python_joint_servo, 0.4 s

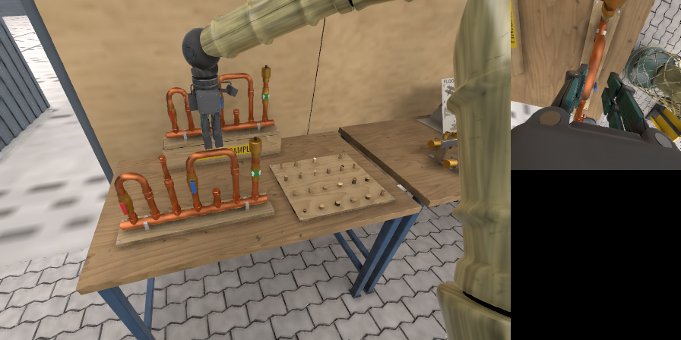R joints 140 18 43 96 -41 -68 -45, 742 -44 318, 0 0 -100, -100 -3 0, 35. Torso joints 600. Base. Head -14 37. Camera 135 -21 650, 78 -19 -60, -24 -97 0
arm.servo_j([2.448, 0.317, 0.749, 1.670, -0.720, -1.179, -0.788])
arm.gripper.move(0.035)
torso.move(0.600)
base.move(0.000, 0.000, 0.000)
head.move(-0.243, 0.644)

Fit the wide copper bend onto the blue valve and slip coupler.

arm.servo_j([2.568, 0.441, 0.734, 1.790, -0.728, -1.237, -0.795])
head.move(-0.242, 0.645)
